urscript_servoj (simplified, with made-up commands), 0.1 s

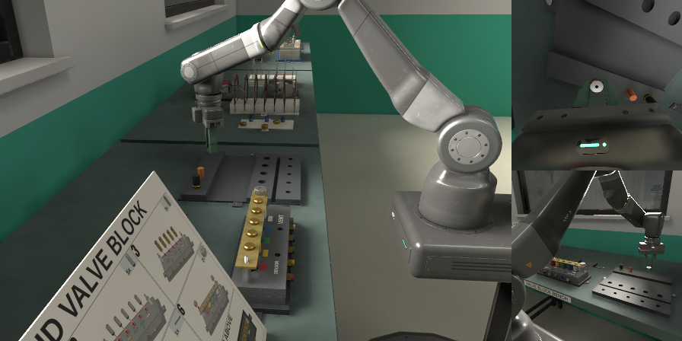R joints 15 53 61 0 66 -40, 647 -230 894, 1 0 -100, -41 91 -1, 24. Torso joints 432. Base. Camera 413 902 1316, 9 -91 -40, -100 -9 -1
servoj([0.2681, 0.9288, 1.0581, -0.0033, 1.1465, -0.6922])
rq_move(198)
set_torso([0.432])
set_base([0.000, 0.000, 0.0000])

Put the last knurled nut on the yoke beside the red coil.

servoj([0.2152, 0.8785, 1.1456, -0.0021, 1.1103, -0.7968])
rq_move(254)
set_base([0.000, 0.000, 0.0001])
